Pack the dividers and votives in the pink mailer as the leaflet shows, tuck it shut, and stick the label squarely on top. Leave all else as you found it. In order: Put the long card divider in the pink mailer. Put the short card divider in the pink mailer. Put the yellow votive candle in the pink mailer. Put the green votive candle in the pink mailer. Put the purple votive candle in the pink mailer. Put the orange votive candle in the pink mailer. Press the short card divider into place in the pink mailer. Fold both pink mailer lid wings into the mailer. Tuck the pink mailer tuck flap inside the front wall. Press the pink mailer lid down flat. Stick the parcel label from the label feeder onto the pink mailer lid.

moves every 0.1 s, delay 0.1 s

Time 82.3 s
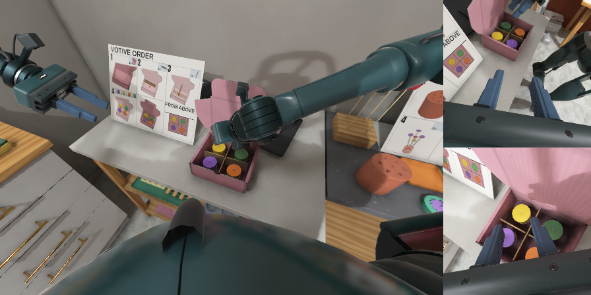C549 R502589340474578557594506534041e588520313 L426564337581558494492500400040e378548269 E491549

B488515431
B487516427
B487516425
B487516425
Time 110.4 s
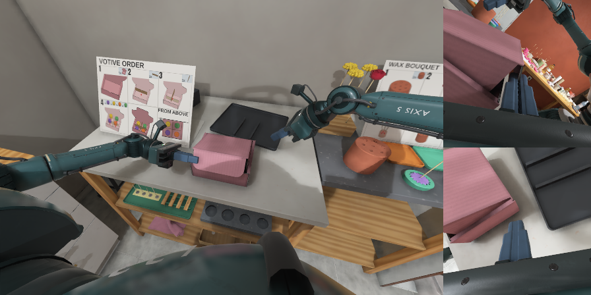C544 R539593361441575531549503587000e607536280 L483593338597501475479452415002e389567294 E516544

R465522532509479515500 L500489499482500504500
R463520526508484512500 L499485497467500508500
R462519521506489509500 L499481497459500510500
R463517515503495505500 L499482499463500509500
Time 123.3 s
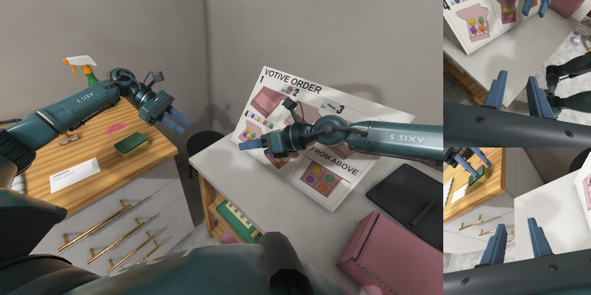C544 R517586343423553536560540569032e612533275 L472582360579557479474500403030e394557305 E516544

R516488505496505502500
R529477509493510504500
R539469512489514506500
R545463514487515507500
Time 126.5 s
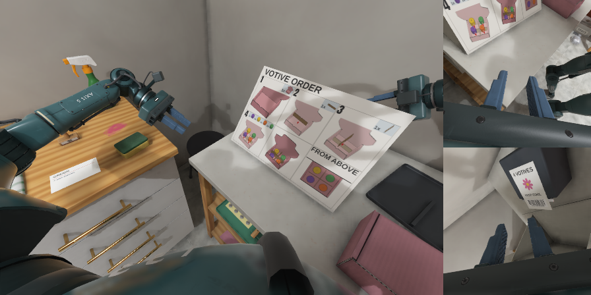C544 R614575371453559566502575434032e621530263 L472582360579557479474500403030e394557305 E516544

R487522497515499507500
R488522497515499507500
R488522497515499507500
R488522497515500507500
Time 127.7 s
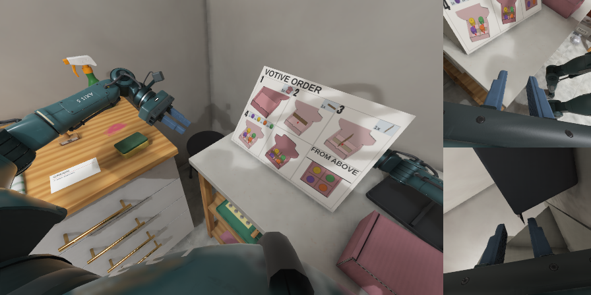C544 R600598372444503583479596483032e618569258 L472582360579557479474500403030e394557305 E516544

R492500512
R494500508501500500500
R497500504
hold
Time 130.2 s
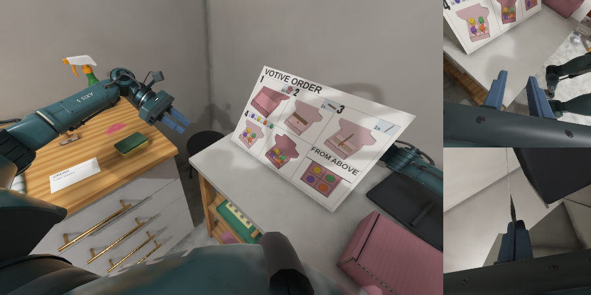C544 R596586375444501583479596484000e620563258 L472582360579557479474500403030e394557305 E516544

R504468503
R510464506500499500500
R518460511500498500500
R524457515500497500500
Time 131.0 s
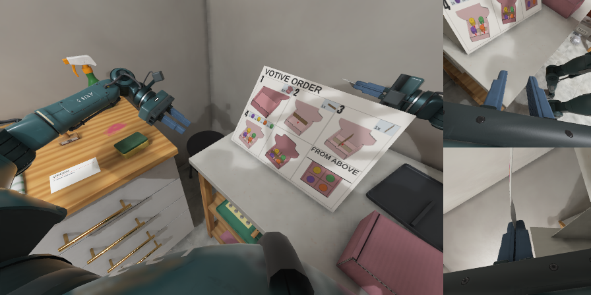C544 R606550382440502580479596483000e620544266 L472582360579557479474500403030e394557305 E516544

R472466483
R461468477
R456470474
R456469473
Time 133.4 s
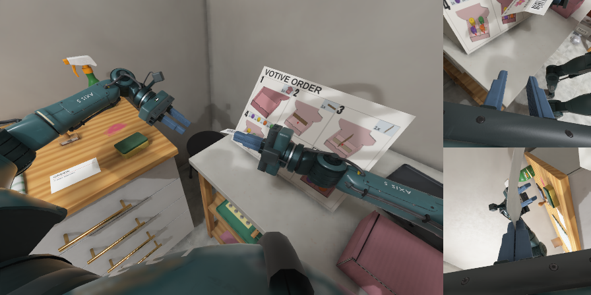C544 R508573337415501552486596476000e614569263 L472582360579557479474500403030e394557305 E516544

hold
R501500500
B500499499
B498497495
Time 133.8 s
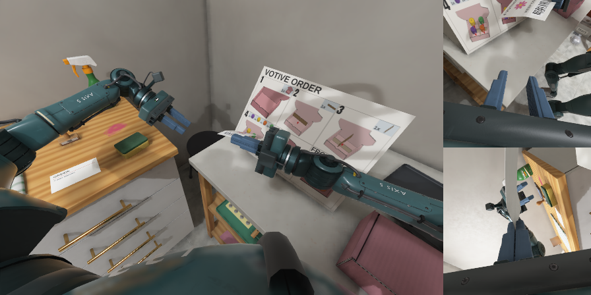C544 R508574337415502552487596475000e614569263 L472582360579557479474500403030e394557305 E516544

B494493488
B490487480
B487482471
B484478463
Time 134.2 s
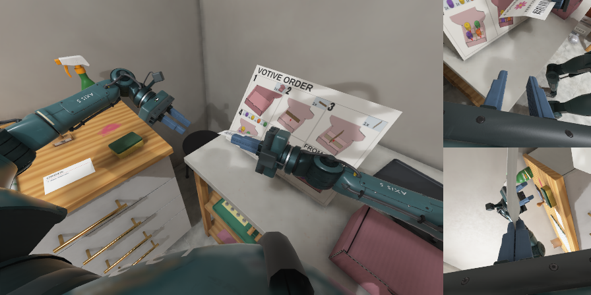C544 R508574337415502552487596475000e616569260 L472582360579557479474500403030e397557305 E516544

B480474457
B477471452
B475468447
B474466443
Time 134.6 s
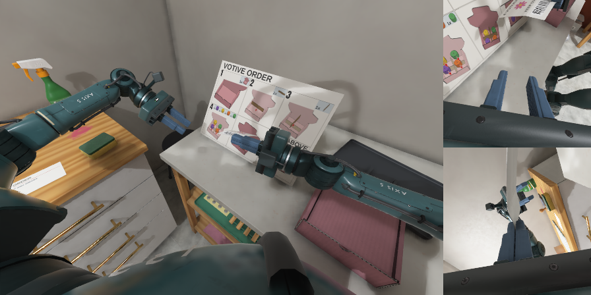C544 R508574337415502552487596475000e617569259 L472582360579557479474500403030e398557306 E516544

B473465442
B473466442
B473466442
B474467444
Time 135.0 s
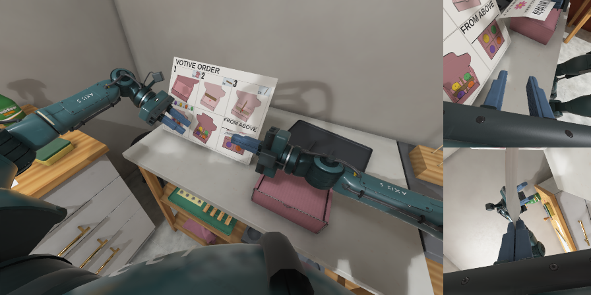C544 R508574337415502552487596475000e614569263 L472582360579557479474500403030e394557305 E516544

B475469447
B477471452
B481474458
B484479465
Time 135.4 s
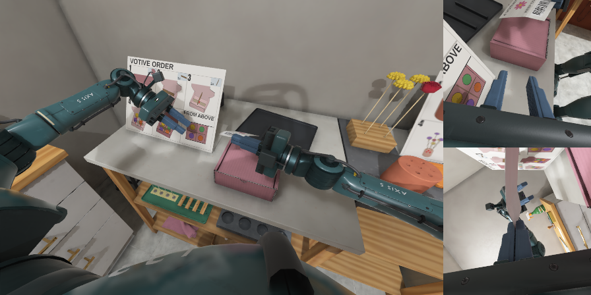C544 R508573337415501552487596475000e614569263 L472582360579557479474500403030e394557306 E516544

B487484472
B491488480
B495493488
hold
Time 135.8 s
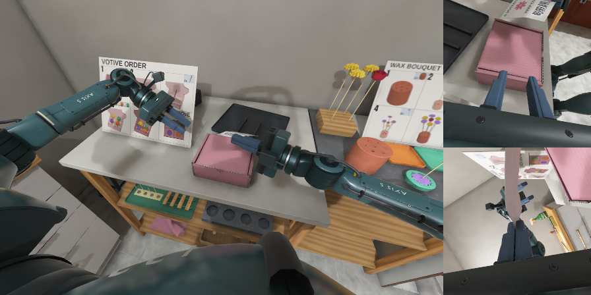C544 R508573337415501552487596475000e614569263 L472582360579557479474500403030e395557306 E516544

hold
hold
hold
hold
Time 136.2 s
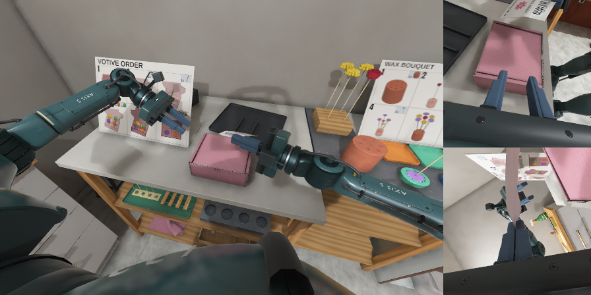C544 R508574337415502552487596475000e614569263 L472582360579557479474500403030e394557305 E516544

R498504501500495500500 L509499503500500500492
R495509503501488501500 L518499506500499500500
R492517506502479502500 L522499508
R491523507502473503500 L520498508500499500500
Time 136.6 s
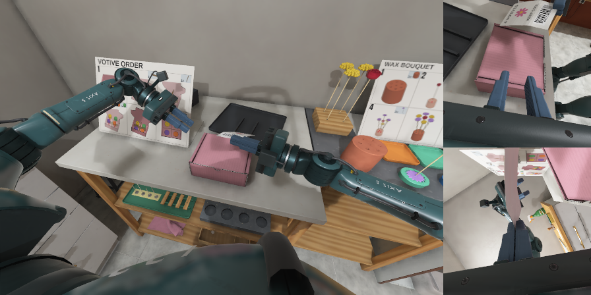C544 R507576338409500541489596475000e610573266 L477582362579557479475500403022e398558308 E516544

R492520506502475503500 L512499505
R495514503502482502500
R497507501501491500500
hold
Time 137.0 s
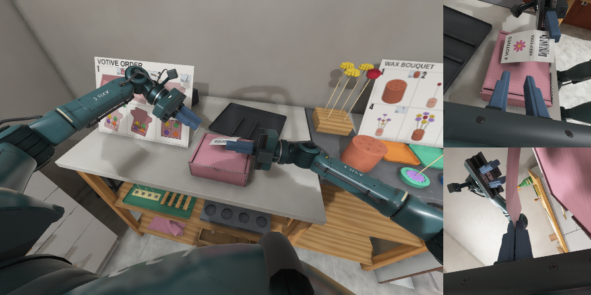C544 R504584340401496511493597475000e600576273 L482581364579557480475500403022e400558310 E516544

hold
R500500499500500500500
hold
hold
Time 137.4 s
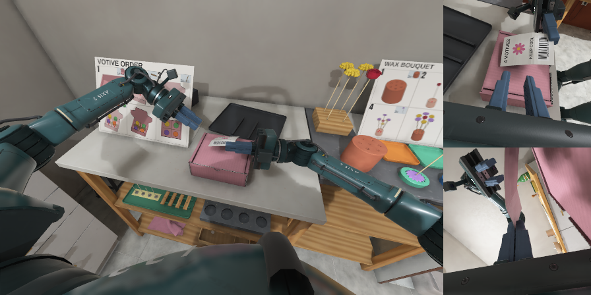C544 R503584340401496510494597475000e600576273 L481581363579557480475500403022e400558310 E516544

hold
R500500501
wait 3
R499503500
R499506499
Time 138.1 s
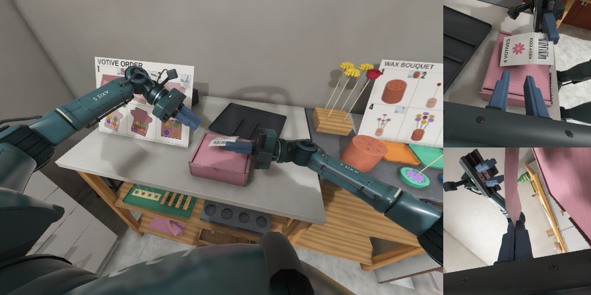C544 R503584340401496510494597475000e599576273 L481581363579557480475500403022e400558310 E516544

R500511499
R500514499
R499515498
R499514497 L501500500
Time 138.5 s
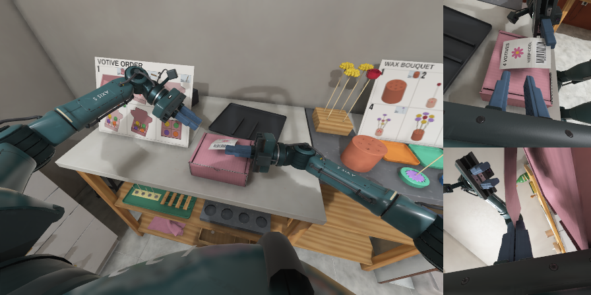C544 R503589340401496510494597475000e598579272 L481581363579557480475500403022e400558310 E516544

R499514497 L505502499
R500513497 L510505498
R500510498 L519510497
R500507499 L527513496
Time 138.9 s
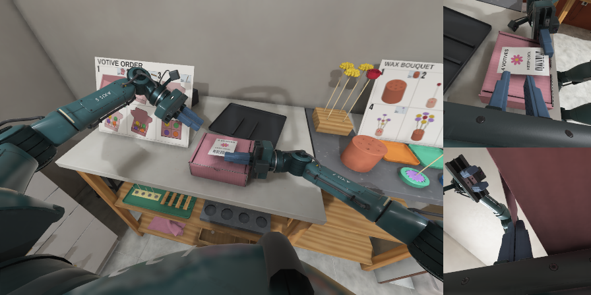C544 R503595338401496510494597475000e597581271 L485583363579557480475500403022e402560311 E516544

L533516494
L534517494
L531517495
L526517496
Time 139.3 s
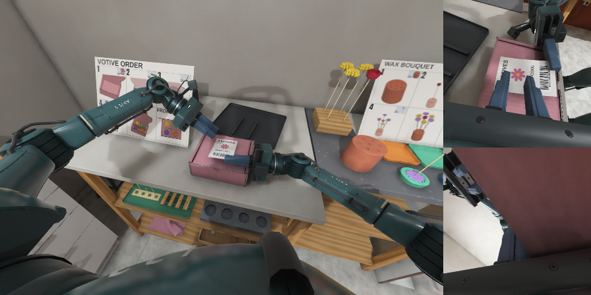C544 R503596338401496510494597475000e596582271 L499590361579557479475500403022e409564314 E516544

L517517497
L508517499
L502513500
R500501500 L500508500
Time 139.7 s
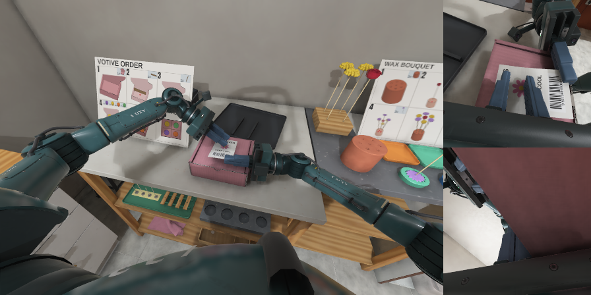C544 R503596338401496510494597475000e596582271 L505597360579557480475500403022e412567314 E516544

hold
hold
L500502500
hold
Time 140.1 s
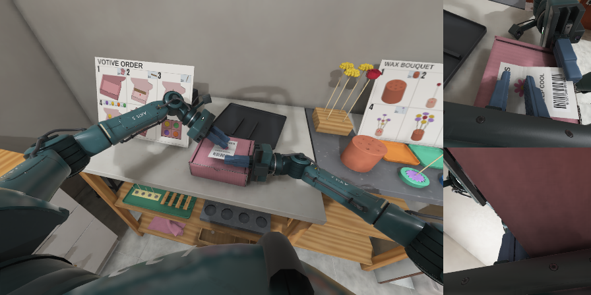C544 R503596338401496510494597475000e596582271 L505598360579557479475500403022e412567314 E516544

R500499500500500500512
R500498500
R500497500 L500503500
R500499499
hold
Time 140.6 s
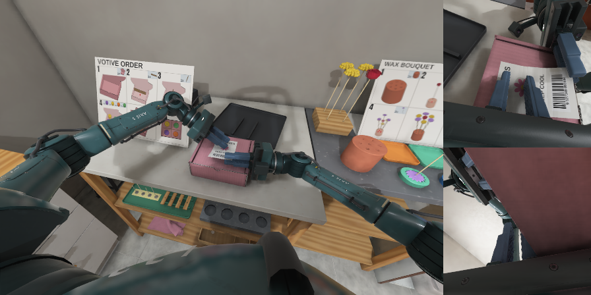C544 R503595339401496510494597475012e597581271 L505598360579557480475500403022e412568314 E516544

hold
hold
R504500499
R508500497
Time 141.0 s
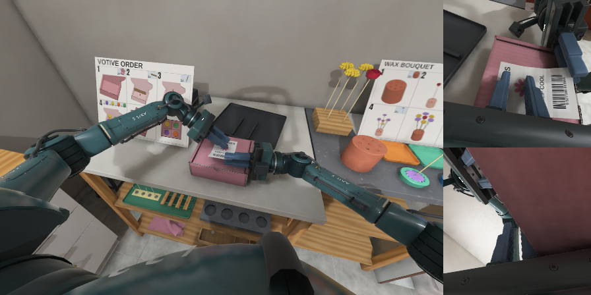C544 R503595338401496510494597475012e597581271 L505598360580557480475500403022e412568314 E516544

R515498494
R521495492500500500528
R526487491 L499502497
R527477490 L498502494
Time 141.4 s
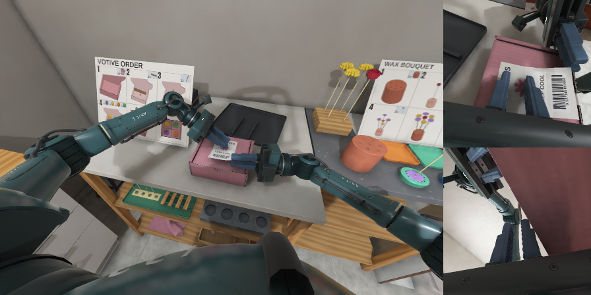C544 R512592335401496510494597475027e604579266 L505598360580557480475500403022e412568314 E516544

R527469490 L496502488
R525467490 L495502484
R519474492 L494502481
R512483495 L494502479
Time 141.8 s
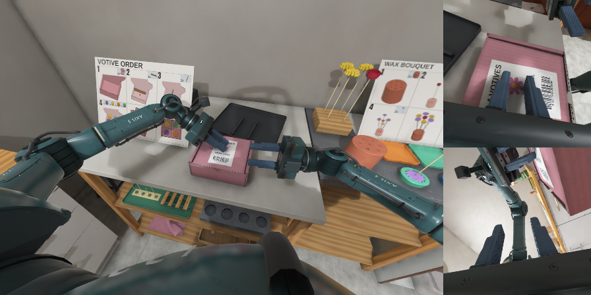C544 R522580331401497510494597475040e614572261 L503598353580557480475500403022e407568311 E516544

R506492498 L494501479
L494501481
L496501486
L497501490
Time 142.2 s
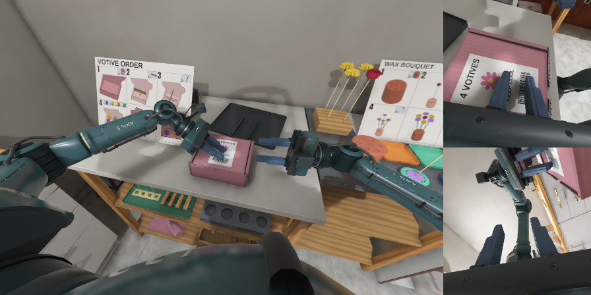C544 R524577330401496510494597475040e615571260 L501599346580557480475500403022e401567307 E516544

L499501494
hold
L500500500
hold
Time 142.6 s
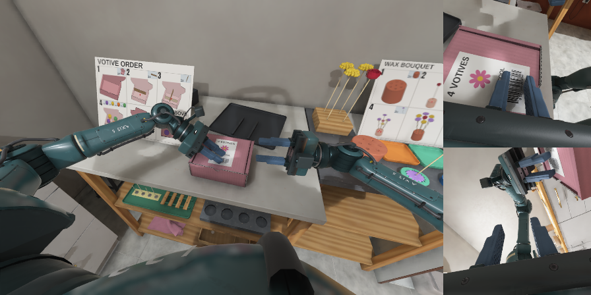C544 R524577330401496510494597475040e615571260 L501599344579557480475500403022e400567306 E516544

L500499500
L500493500
L498486501500500500538
L490479504
L480475508
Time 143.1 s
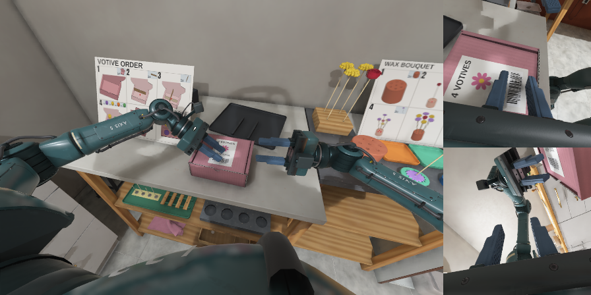C544 R524577330401496510494597475040e615571260 L499593345579558480475500403036e399565306 E516544

L467475514e486483495
L457478518
L453480519
L455481518
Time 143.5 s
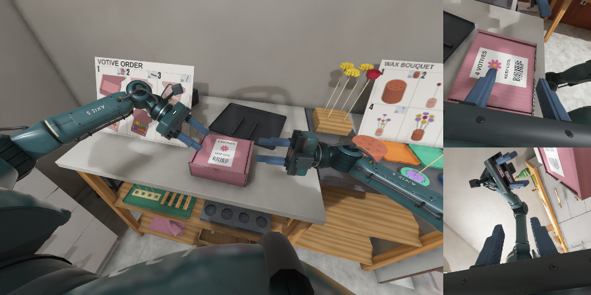C544 R524577330401496510494597475040e615571260 L482583352579557480475500403060e392558303 E516544

L465485515
L476490510
L489496505
L497499501
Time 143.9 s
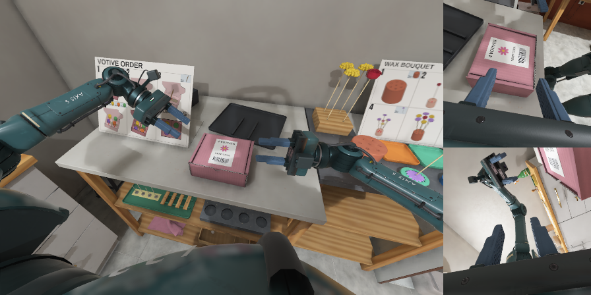C544 R524578330401496510494597475040e615571260 L470579356579557480475500403060e390556302 E516544

hold
L500500500
hold
hold
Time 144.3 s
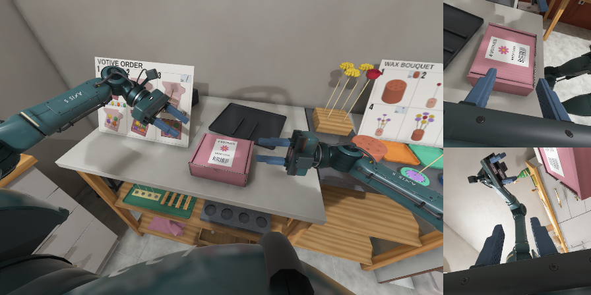C544 R524578330401496510494597475040e615571260 L470578356579557480475500403060e390556302 E516544

hold
hold
hold
hold
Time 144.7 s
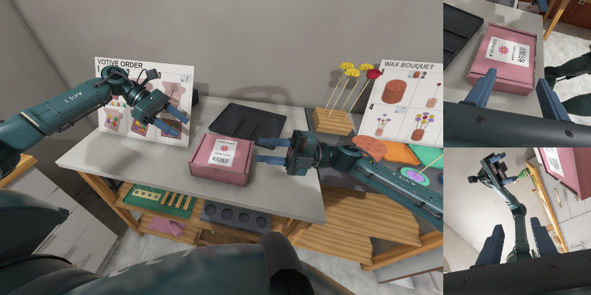C544 R524578330401496510494597475040e615571260 L470578356579557480475500403060e390556302 E516544

done
